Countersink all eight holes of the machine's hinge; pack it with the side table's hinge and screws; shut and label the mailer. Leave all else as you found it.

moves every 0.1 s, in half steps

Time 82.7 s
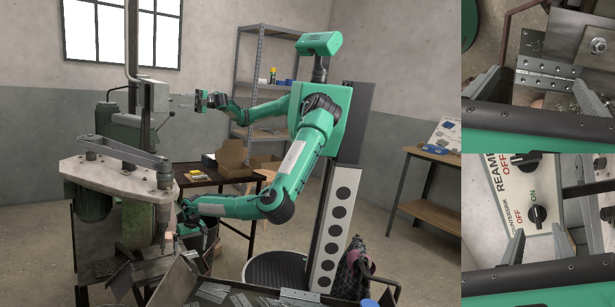C516 R443536593413500451500600500040e526567700 L474683508500600500413500451110e547596459

R500498500 L500500500
R485496495 L492500494
R467496491500502500500 L483502490
R459496485 L485506490500498500500
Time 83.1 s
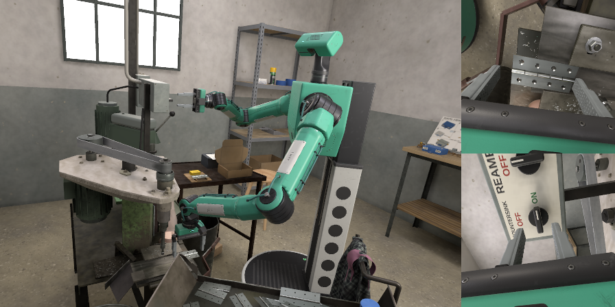C516 R439536592413500452500600500040e524567698 L472683506500600500413500451110e546596460

R462498482 L491512496
R472496484 L498512499
R485498490 L502510501
R495498497 L504506502
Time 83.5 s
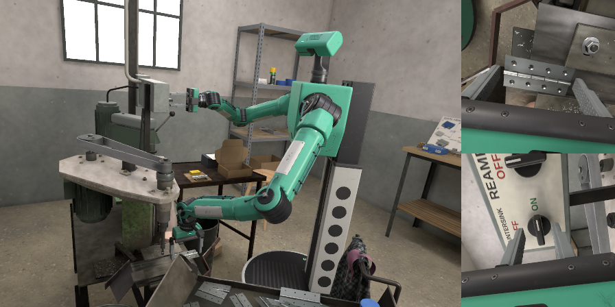C516 R433536588412500452500600500040e521566694 L471686506500600500413501450110e545597461

R500498500500500500469 L502502501500500500484
hold
R502498501
hold
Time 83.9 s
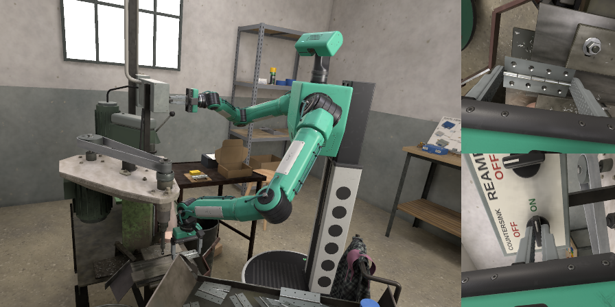C516 R432536588412501452500600500010e520566693 L471687506500600500413500450100e545597461

R502496501503500504500 L502498501500500500493
R502496501521500512500 L505486503500500500504
R501496503541500522497 L514474507502500501500
R501494503563500535506 L532466517504500502500
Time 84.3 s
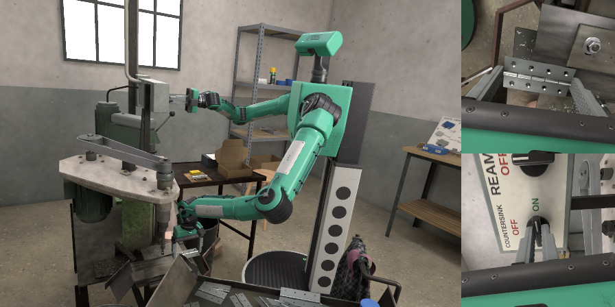C516 R432536588412500452495599510011e520562695 L472685506500600500414500450100e546597460

R501494503578500541500 L551466529504500502500
R501494503585500545500 L562464536505500504500
R500494504584500547500 L567462541506498505500
R500494504586500548500 L563454545508494506500
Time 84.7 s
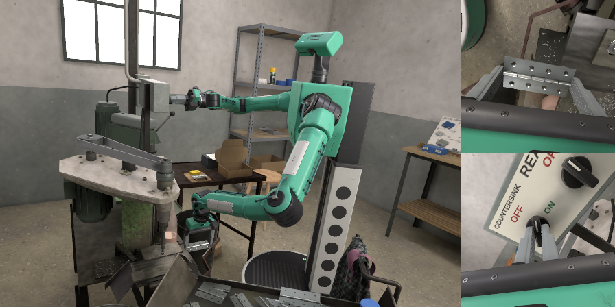C516 R433536588412500452465568564011e517547699 L484677514497600504414499449100e553595454

R499494506583500544500 L550446548508490506500
R499494506574500540500 L534438554509486509500
R499494506563502535500e494434499 L523432555510482511500
R498494508545502526500 L511428556511478514500
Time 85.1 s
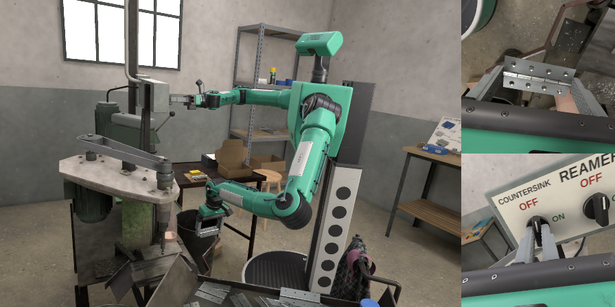C516 R433536587413500451452513587011e516532701 L492665524489599510419497441100e558595451

R498494508528502516500 L505432551511478514500
R498494508512502508500 L502456532
hold
L501498503500500500500
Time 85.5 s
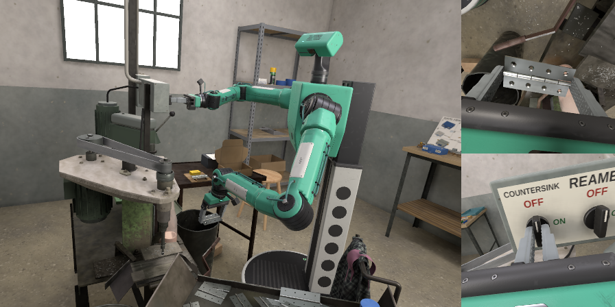C516 R433536587413500451451499587011e516528701 L492656531482597513426495433100e559596451

hold
hold
R503498504500500500500
hold
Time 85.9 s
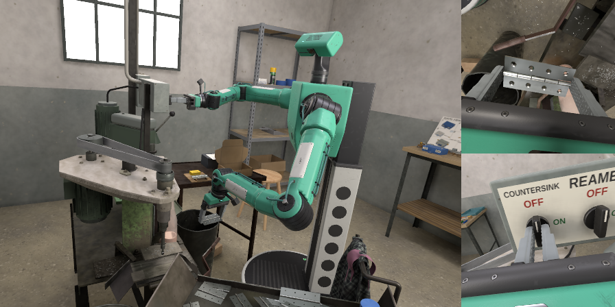C516 R433536587413500451451500587011e516528701 L492656531482597513426495433100e559596452

hold
R503498504
R504498502500500500500
hold
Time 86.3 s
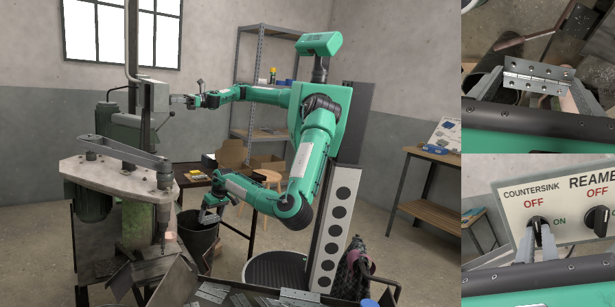C516 R433536587413500450450500587011e516528701 L492656531482597513426495433100e559596452

hold
hold
R504498502502500501529 L502492505502498501500
L502468523504490506500
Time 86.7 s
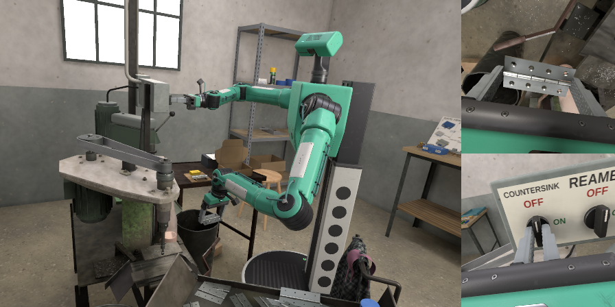C516 R433536587413500450450500587013e516528701 L492656531482597513426495433100e559596452

L503440541507480512500
R502496505501502503500 L502426552511476514500
R506494512501504503508 L501424554511476514500
R534496523500504500500 L501426554511476514500
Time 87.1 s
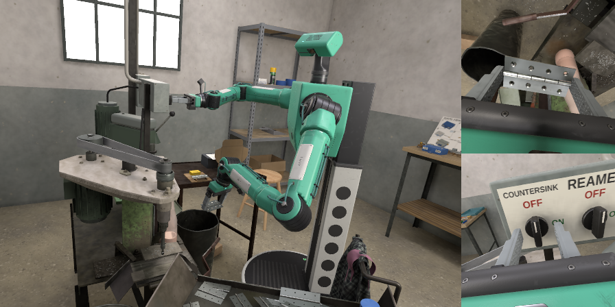C516 R433536588413500451451499587048e517528701 L492642541471594516438494422100e559600456

R562500536496504498510 L501426554510476516500
R579508549486510491500 L503424555510476516500
R576518554475518482506 L503422555511476514500
R559534553458532467500 L502424552511474514500
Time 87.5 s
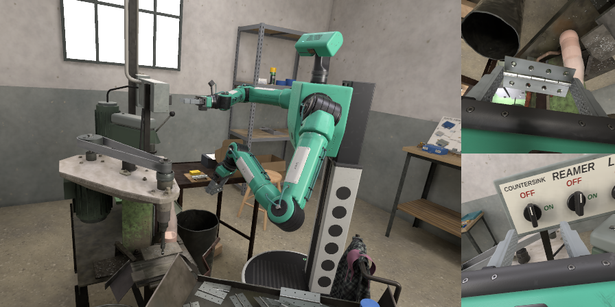C516 R447538597409502458458510590064e523531710 L492627553458589517453495412100e556607465

R541550548444544455507 L500426551511476514500
R534558545438550453500e489550481 L500426551511476514500
R536560546435554451506 L501426549511476514500
R539560548436554449500 L504432546511478514500
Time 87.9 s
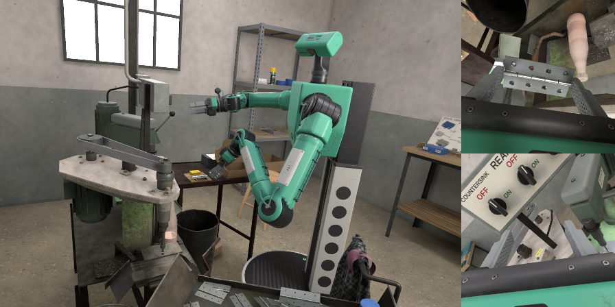C516 R454548607403518481492550586077e523541708 L492614562447584515468498405100e551613481

R542562547436554449506 L503442539507482512500
R543560545436554449500 L502464523504490506500
R543562540436554449507 L503486508501496503500
R545560537436552449500
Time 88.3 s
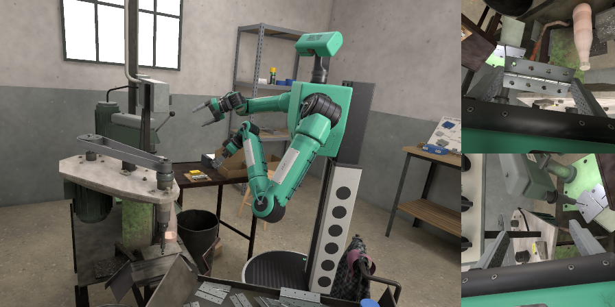C516 R463562618415553502549577541090e524553706 L492604569440579513479500402100e547615491

R545560535436552449507
R546560538436552449500
R545558535437552450506
R546556533437552450500
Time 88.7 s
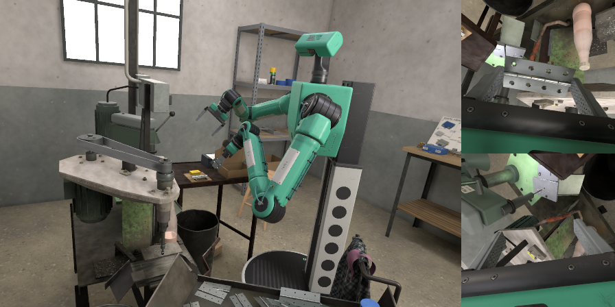C516 R472575626441581497580558483103e532564709 L493604569440579513479500402100e547615490

R546552529439550451505
R542544524445544456500
R534536521454538462500e559526530
R526528515465530472500
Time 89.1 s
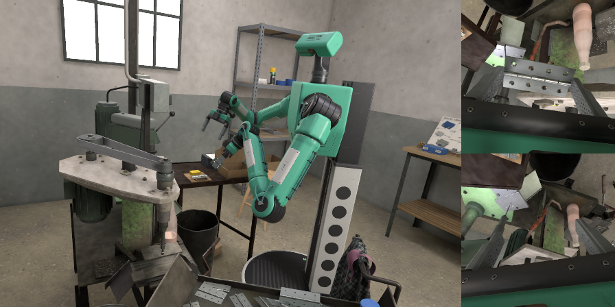C516 R479584631463591479581520444108e545573715 L493604569440579513479500402100e547615490

R520518509474522481500
R512510503485510489500 L501498498
hold
R501498498500500500500
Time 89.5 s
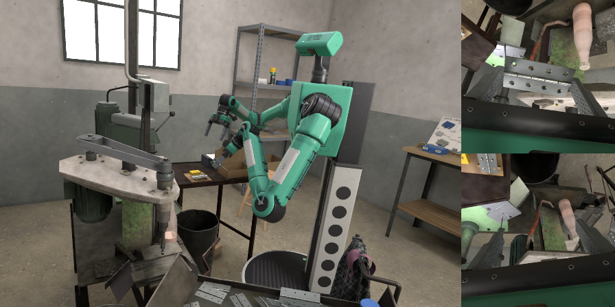C516 R483588633472591468574499433108e550574718 L493604569440579513479500402100e547615490

hold
hold
B500500494
B500500484
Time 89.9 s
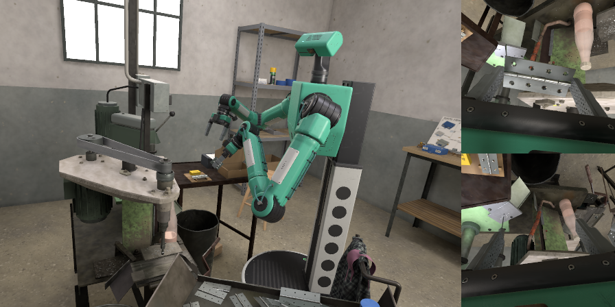C516 R483588634471591469573500432108e551574718 L492604571440579514478500403100e547615491

B499499473
B499499463
B499499453
B498498443
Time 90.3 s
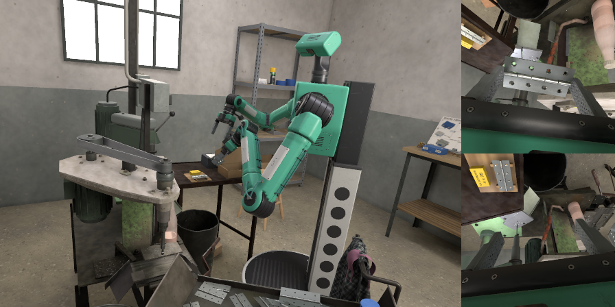C516 R491588649468591472564500423108e566574724 L493604585442579521466500406100e538615498

B498498434
B498498428
B498498423
R501498498 B498498421
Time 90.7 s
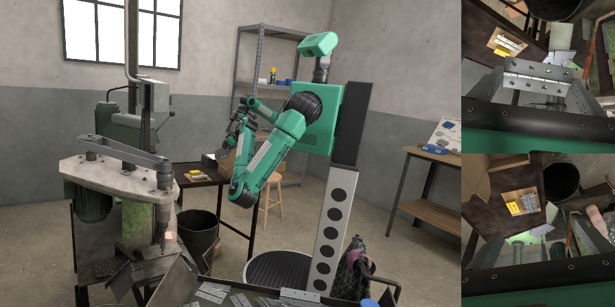C516 R507588671463591479549500413108e598574731 L497604608447579531450500414100e524615516

B498498419
B497498418
B497498420
B498498424
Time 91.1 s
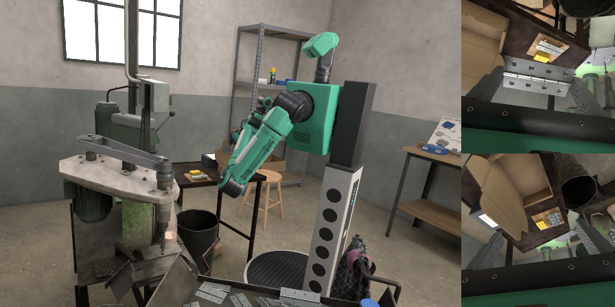C516 R536588696459591489525500403108e635574730 L509604637457579544429500430100e512615538

B498498429
B498498435
B498499444
B499499453
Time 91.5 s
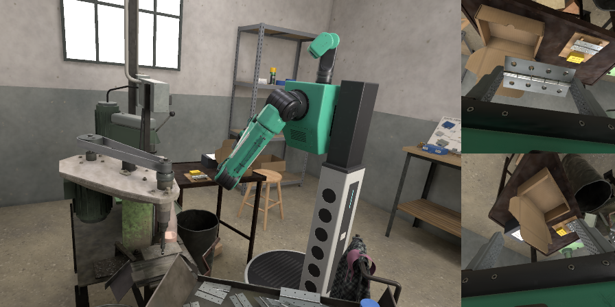C516 R559588708458590497507499400108e664574723 L522604655465579551417500444100e507615558

B499499463
B500499473
B500500485
hold
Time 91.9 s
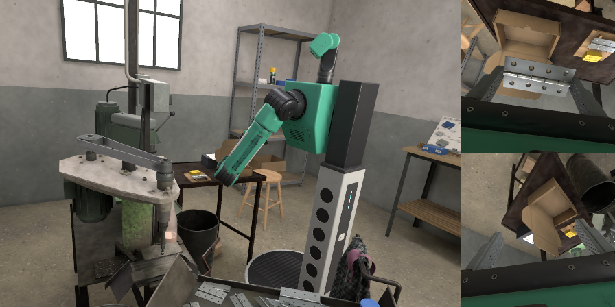C516 R568588712457590500500499400108e676574719 L528604661469579553414500450100e506615568

hold
hold
hold
hold
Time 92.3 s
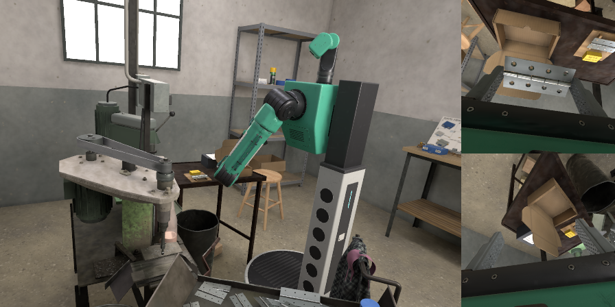C516 R568588711458591500500500400108e676574719 L527604661469579553414500450100e506615568

L498518514493500497500
L492540531485500490500
L488560548477502487500
L488570554472502484500
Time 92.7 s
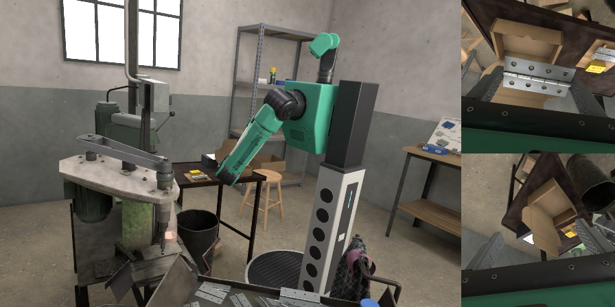C516 R567588711458591500500500400108e676574719 L526612667474585545414500450100e508615572

L488574558471502482500
L486572558471502482500
L486572558470500484500
L489574557472500484500
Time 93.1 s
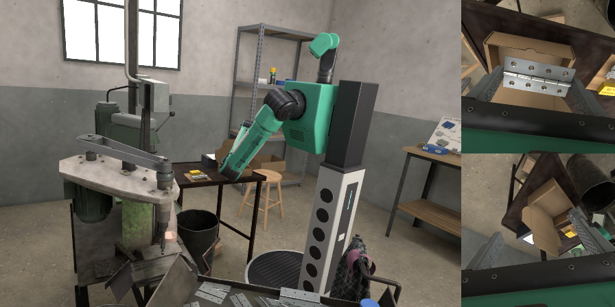C516 R567588711458591500500500400108e676574719 L522630681487597522413500450100e511613584

L490580553472502484500
L492584545474502485500
L497586530479500488500
L501584516485500490500
